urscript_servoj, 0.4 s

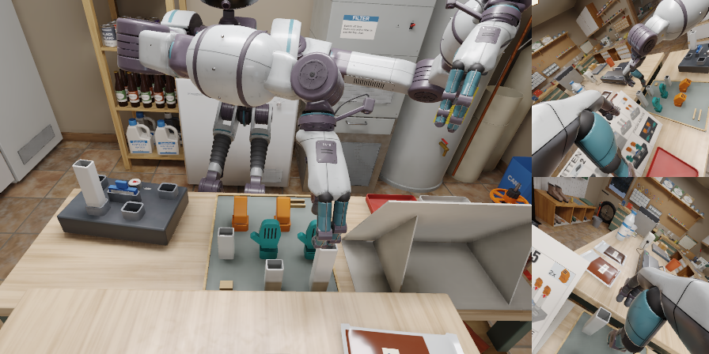R joints 139 -7 -94 63 -108 74 -115, 853 320 201, -1 -1 -100, 99 15 -1, 59, tips 22 18 153, 34 97 155, 9 98 154. L joints 97 80 -19 97 96 -96 -9, 621 574 354, 1 0 -100, -91 42 0, 119, tips 22 14 152, 30 -130 154, 6 -130 154. Torso joints 289. Base. Camera 1287 248 608, -80 -7 -59, -12 99 5
servoj([2.4343, -0.1213, -1.6399, 1.0958, -1.8893, 1.2998, -2.0043]) # right
rq_move(128) # right
set_thumb([0.022, 0.018, 0.153]) # right
set_index([0.034, 0.097, 0.155]) # right
set_middle([0.009, 0.098, 0.154]) # right
servoj([1.6859, 1.3934, -0.3332, 1.6860, 1.6734, -1.6701, -0.1509]) # left
rq_move(0) # left
set_thumb([0.022, 0.014, 0.152]) # left
set_index([0.030, -0.130, 0.154]) # left
set_middle([0.006, -0.130, 0.154]) # left
set_torso([0.289])
set_base([0.000, 0.000, 0.0000])

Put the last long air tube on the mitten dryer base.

servoj([2.4026, -0.1743, -1.6559, 1.0340, -1.9153, 1.2651, -1.9983]) # right
set_thumb([0.021, 0.018, 0.153]) # right
servoj([1.6858, 1.3933, -0.3323, 1.6857, 1.6746, -1.6690, -0.1506]) # left
